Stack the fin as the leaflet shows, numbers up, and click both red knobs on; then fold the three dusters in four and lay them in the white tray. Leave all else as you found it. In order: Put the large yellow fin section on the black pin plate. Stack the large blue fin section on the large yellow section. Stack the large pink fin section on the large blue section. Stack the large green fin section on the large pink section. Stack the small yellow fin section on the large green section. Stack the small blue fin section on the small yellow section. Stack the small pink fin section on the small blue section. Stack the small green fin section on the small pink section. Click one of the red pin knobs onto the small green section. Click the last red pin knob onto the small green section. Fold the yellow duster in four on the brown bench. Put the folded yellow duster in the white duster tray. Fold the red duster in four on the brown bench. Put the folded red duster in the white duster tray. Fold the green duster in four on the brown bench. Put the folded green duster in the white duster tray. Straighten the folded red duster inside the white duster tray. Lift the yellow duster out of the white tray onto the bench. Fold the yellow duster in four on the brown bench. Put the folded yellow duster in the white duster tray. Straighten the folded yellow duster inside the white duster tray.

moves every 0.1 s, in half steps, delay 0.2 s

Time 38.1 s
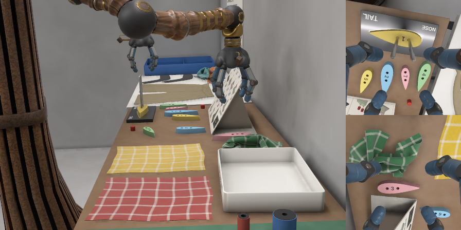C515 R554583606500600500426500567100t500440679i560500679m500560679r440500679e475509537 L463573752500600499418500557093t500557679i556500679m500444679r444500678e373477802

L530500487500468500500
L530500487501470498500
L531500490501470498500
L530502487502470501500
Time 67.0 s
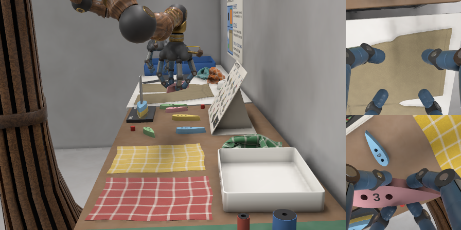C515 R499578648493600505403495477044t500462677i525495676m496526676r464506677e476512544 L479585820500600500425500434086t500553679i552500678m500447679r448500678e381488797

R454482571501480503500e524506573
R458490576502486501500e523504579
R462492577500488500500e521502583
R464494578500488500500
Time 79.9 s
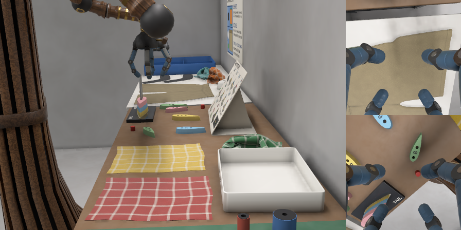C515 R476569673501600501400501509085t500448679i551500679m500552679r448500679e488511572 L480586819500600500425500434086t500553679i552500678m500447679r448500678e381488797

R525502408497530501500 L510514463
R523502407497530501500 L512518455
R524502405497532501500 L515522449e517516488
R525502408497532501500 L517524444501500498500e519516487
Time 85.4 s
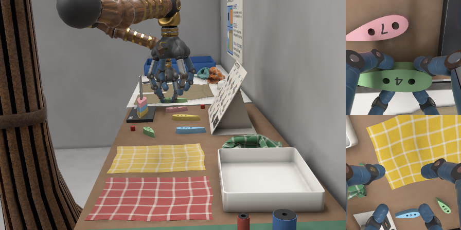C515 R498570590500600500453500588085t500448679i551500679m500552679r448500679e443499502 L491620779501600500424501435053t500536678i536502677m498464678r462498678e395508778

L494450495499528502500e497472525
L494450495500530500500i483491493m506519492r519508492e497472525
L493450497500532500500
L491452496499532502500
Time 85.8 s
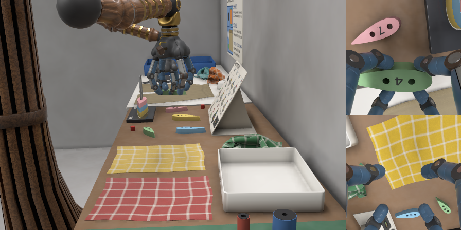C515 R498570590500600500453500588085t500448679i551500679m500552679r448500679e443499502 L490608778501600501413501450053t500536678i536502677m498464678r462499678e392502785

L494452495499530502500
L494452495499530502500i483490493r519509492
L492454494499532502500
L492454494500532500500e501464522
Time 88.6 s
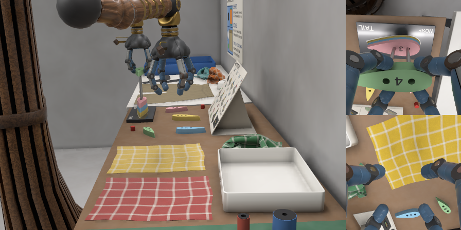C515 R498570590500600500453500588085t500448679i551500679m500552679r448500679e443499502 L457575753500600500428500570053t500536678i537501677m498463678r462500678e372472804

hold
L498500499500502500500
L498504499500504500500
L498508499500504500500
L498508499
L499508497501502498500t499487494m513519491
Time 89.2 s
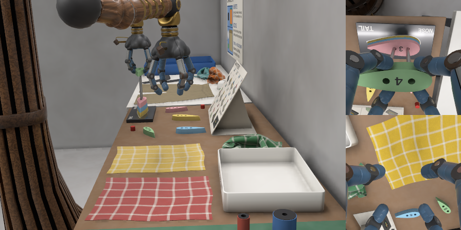C515 R498570590500600500453500588085t500448679i551500679m500552679r448500679e443499502 L457576754500600500429500571053t500536678i537501678m498463678r462500678e372472804

L497510497
L496510498
L498508499500500500500
L498510499
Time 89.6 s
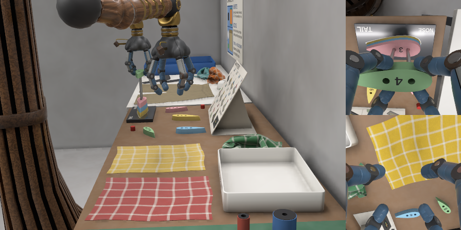C515 R498570590500600500453500588085t500448679i551500679m500552679r448500679e443499502 L457578753501600500430500572053t500536678i537501678m498463678r462500678e372473804

L498510499
L498510499
L498510499
L498510499
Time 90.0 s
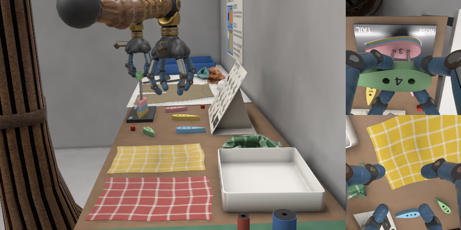C515 R498570590500600500453500588085t500448679i551500679m500552679r448500679e443499502 L457580753500600500430500572053t500536678i537501678m498463678r462500678e372474803

L498510499
L498510499t499487495m513519491
L498508499t499487495
L498508499t499487495
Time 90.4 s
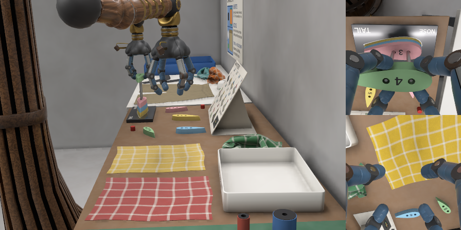C515 R498570590500600500453500588085t500448679i551500679m500552679r448500679e443499502 L457583753500600500430500572053t500536678i537501678m498463678r462500678e373476803

L498510499t499487494
L498510499t499487494
L498510499t499487494
L498510499t499487494
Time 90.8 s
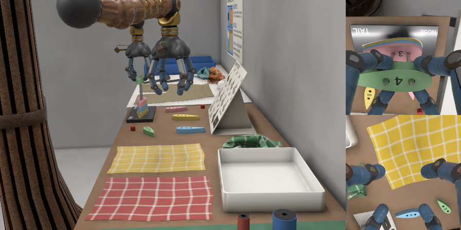C515 R498570590500600500453500588085t500448679i551500679m500552679r448500679e443499502 L457586753500600500430500572053t500536678i537501678m498463678r462500678e373477802

L498510499t499487494
L498510499t499487494
L496508498t499487494
L496508498t499487494
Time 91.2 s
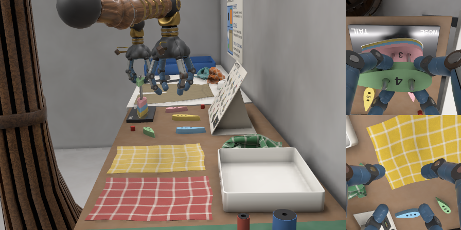C515 R498570590500600500453500588085t500448679i551500679m500552679r448500679e443499502 L457588753500600500430500572053t500536678i537501678m498463678r462499678e373478802

L497510501t499487494
L498510499t499487494
L498510499t499487495
L498510499t499487495
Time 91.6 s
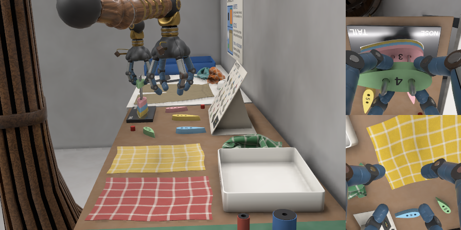C515 R498570590500600500453500588085t500448679i551500679m500552679r448500679e443499502 L457591753500600500430500572053t500536678i537501678m498463678r462499678e373480801

L498510499t498487494
L498510499t498487494
L498510499t498487494
L498508499t498487494
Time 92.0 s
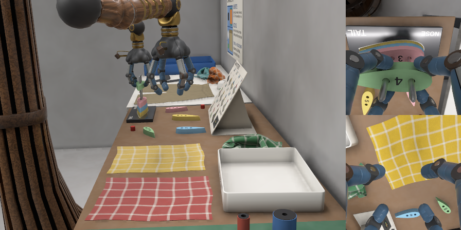C515 R498570590500600500453500588085t500448679i551500679m500552679r448500679e443499502 L457593753500600500430500572053t500536678i537501678m498463678r462500678e373481800

L498508499t498487494
L498510499t498487494
L498510499t498487494
L498510499t498487494i483487492
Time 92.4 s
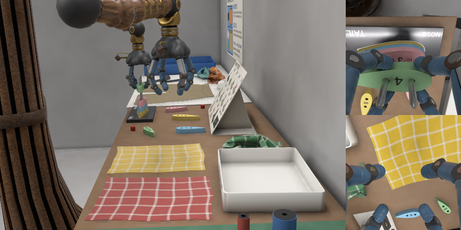C515 R498570590500600500453500588085t500448679i551500679m500552679r448500679e443499502 L457595753500600500430500572053t500536678i537501678m498463678r462499678e374482800

L498510499t498487494
L498510499t498487494
L498510499t498487495
L498510499t498487495
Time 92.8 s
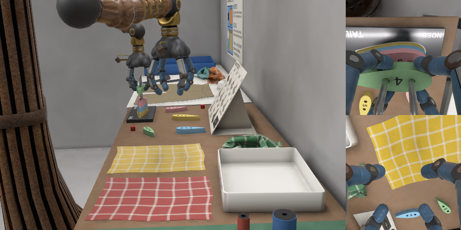C515 R498570590500600500453500588085t500448679i551500679m500552679r448500679e443499502 L457598753500600500430500572053t500536678i537501678m498463678r462499678e374484799

L498508499t498487494
L498508499t498487494
L498510499t498487494
L498510499t498487494
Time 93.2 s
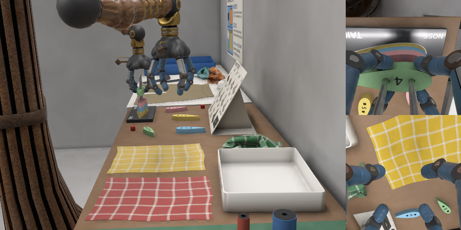C515 R498570590500600500453500588085t500448679i551500679m500552679r448500679e443499502 L457601753500600500430500572053t500536678i537501678m498463678r462500678e374485798

L498510499t498487494
L498510499t498487494
L498508499t498487494
L498508499t498487495
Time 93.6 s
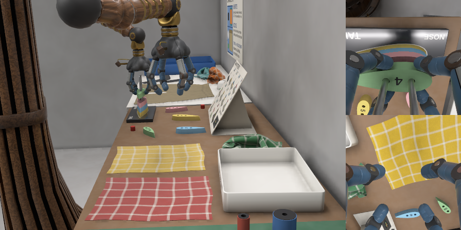C515 R498570590500600500453500588085t500448679i551500679m500552679r448500679e443499502 L457603753500600500430500572053t500536678i537501678m498463678r462499678e375486798

L498510499t498487495
L498510499t498487494
L498510499t498487494
L498510499t498487494
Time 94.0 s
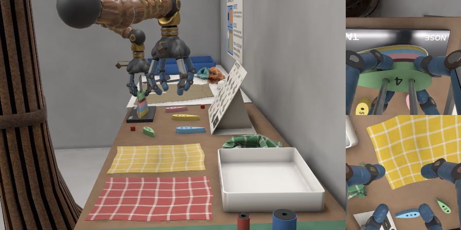C515 R498570590500600500453500588085t500448679i551500679m500552679r448500679e443499502 L457606753500600500430500572053t500536678i537501678m498463678r462500678e375487797

L498508499t498487494
L497504501t498487494
Lt498487494
L498500499t498487494
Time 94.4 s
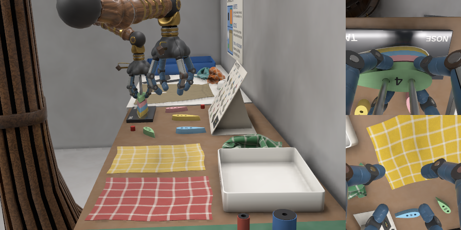C515 R498570590500600500453500588085t500448679i551500679m500552679r448500679e443499502 L457608753500600500430500572053t500536678i537501678m498463678r462499678e375489796

Lt498487495
Lt498487495
Lt499489495i485490493m510517492r517509492
Lt499495498i494496498m504507497r507504497
Lt500501500i501500500m500499500r499500500
hold
Lt500502500i502499500m501499500r499501500
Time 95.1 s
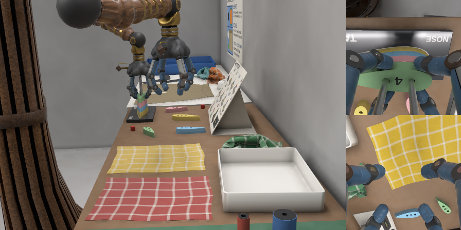C515 R498570590500600500453500588085t500448679i551500679m500552679r448500679e443499502 L457608753500600500430500572054t500537678i537502678m498463678r462499678e375489796

Lt500502500i502499500m501498500r498501500
Lt500505500i505499500m501495500r496501500
Lt500511500i512498500m502488500r489501500
Lr491501500
Li507499501r494501501
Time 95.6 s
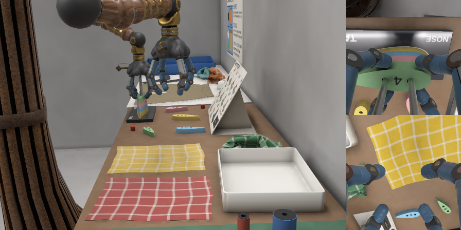C515 R498570590500600500453500588085t500448679i551500679m500552679r448500679e443499502 L457608753500600500430500572061t500540678i541502678m498460678r459499678e375489796

Lt500502501m501498501
Lr499500501
hold
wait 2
L498494499
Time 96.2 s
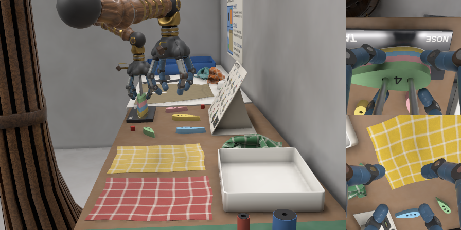C515 R498570590500600500453500588085t500448679i551500679m500552679r448500679e443499502 L457608753500600500430500572081t500550679i551500679m500450679r450500679e375489796

L498486499
L498476499
L497468501
L498456499
L499444497
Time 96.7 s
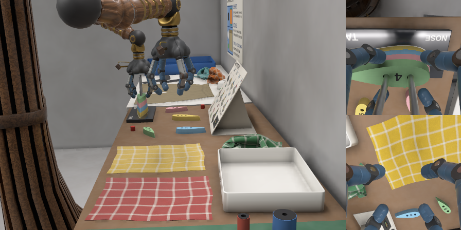C515 R498570590500600500453500588085t500448679i551500679m500552679r448500679e443499502 L457606753501600500430500572081t500550679i551500679m500450679r450500679e375487797

L498432499
L498424499
L498420499
L499420497
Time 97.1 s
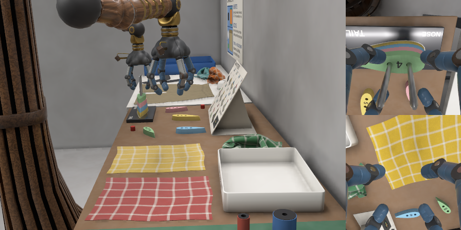C515 R498570590500600500453500588085t500448679i551500679m500552679r448500679e443499502 L457593753501600500430500572081t500550679i551500679m500450679r450500679e373482800

L507432494499496502500e513468515
L517450488499488502500e523484506
L528472478500480500500
L538490471500474500500
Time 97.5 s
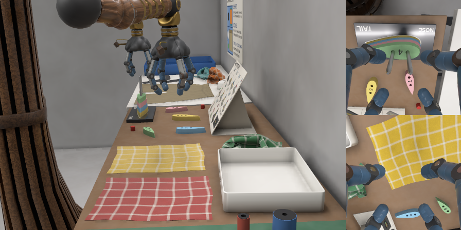C515 R498570590500600500453500588085t500448679i551500679m500552679r448500679e443499502 L458577753501600500429500571081t500550679i551500679m500450679r450500679e373473804

L541498468499470502500
L544500467500470500500
L544502467500470500500
L544502467500468500500
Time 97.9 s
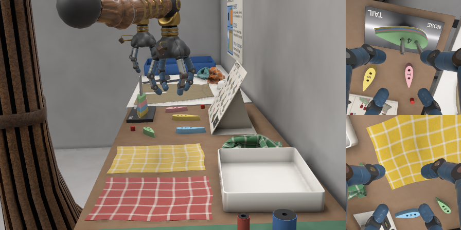C515 R498570590500600500453500588085t500448679i551500679m500552679r448500679e443499502 L466573747500600500417500556081t500550679i551500679m500450679r450500679e380478802

L543500469501468498500
L543500469501470498500
L543502469500470500500
L542504466500470500500
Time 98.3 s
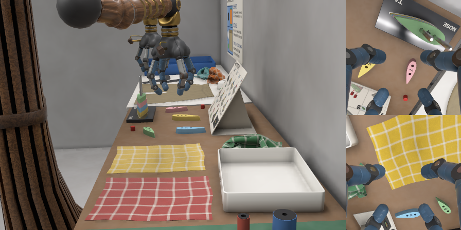C515 R499570590500600500453500588085t500448679i551500679m500552679r448500679e443499502 L476573740500600500406500534081t500550679i551500679m500450679r450500679e389487796

L543512469501470498500
L539524472501470498500e541530468
L535538472501470498500
L536546475501470498500
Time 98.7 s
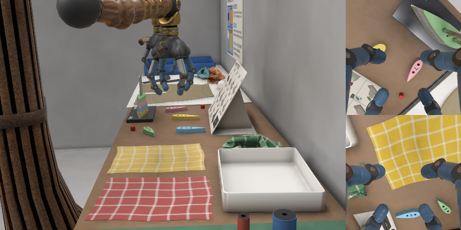C515 R499570590500600500453500588085t500448679i551500679m500552679r448500679e443499502 L486575733499600500401499510081t500550679i551500679m500450679r450500679e399494789

L534550474501470498500
L534552474501470498500
L534552474501470498500
L534552474501470498500
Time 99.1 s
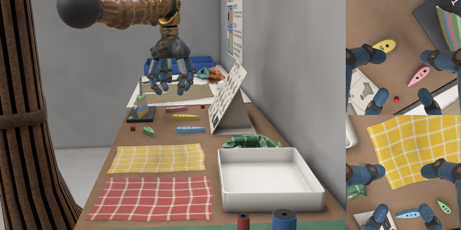C515 R499570590500600500453500588085t500448679i551500679m500552679r448500679e443499502 L495585727499600500401499487081t500550679i551500679m500450679r450500679e406502780

L533554476502470496500e527528455
L530556478500472496500e526524459
L523560484499480497500
L513566491501488498500
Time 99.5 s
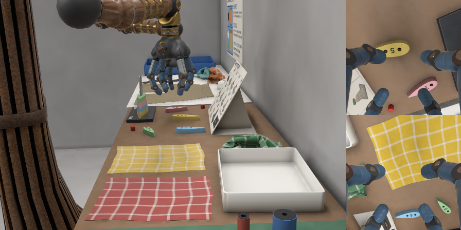C515 R499570590500600500453500588085t500448679i551500679m500552679r448500679e443499502 L503597721499600500407499463081t500550679i551500679m500450679r450500679e413510770

L503572497502494496500
L498574499
L499568502e508512477
L497558503e511506481
